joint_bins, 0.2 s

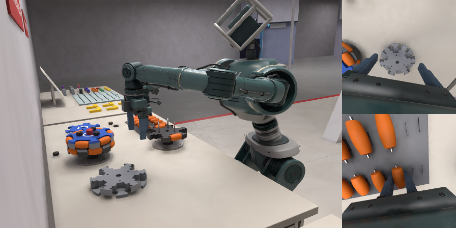R joints 88 62 -98 95 89 -80 18, 468 -348 17, -1 1 -100, -25 97 1, 28. L joints 105 33 -96 78 -79 94 -120, 542 189 174, 1 -1 -100, -27 96 -1, 110. Torso joints 357. Base. Camera 587 1139 480, -17 -95 -26, -98 19 -4

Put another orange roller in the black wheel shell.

140 128 122 131 134 124 130 0 128 128 128 128 128 128 128 255 127 128 128 128
